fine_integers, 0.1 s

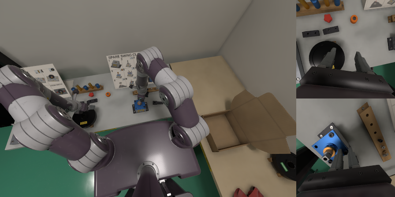R 414 -54 94, 1 0 -100, 90 -43 0, 19. L 397 338 165, 36 -14 -92, -35 -94 0, 60. Base. Camera 5 -11 898, 45 -9 -89, -20 -98 0
41366,-5403,9376,26549,16778,121,1917,39657,33803,16510,29638,-5364,5861,6000,0,0,0

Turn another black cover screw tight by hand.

41351,-5377,9397,24906,19140,98,1917,39663,33826,16501,29631,-5362,5859,6000,5,-16,1
